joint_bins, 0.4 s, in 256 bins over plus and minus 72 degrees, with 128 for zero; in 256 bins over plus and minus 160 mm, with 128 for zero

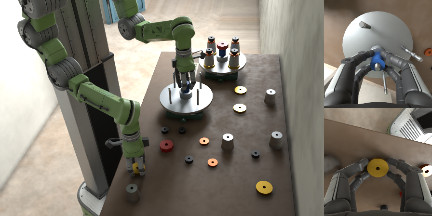R joints 0 -34 54 72 144 112 10, 385 -198 15, 0 0 -100, -69 73 0, 44, tips 19 -29 146, 18 31 146, -18 29 146, -18 -30 146. L joints -5 -42 46 108 123 144 -83, 311 177 113, 0 0 -100, 86 -52 0, 12, tips 19 13 146, 18 -16 146, -18 -15 146, -18 13 146. Torso joints 832. Base. Camera 1071 -732 960, -55 55 -63, 75 65 -8

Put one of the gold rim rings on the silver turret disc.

128 128 128 128 128 128 128 71 128 127 128 128 126 128 128 124 128 128 132 128 129 120 154 118 113 146 110 115 128 142 128 128 114 128 128 113 128 128 143 128 128 128 128 128
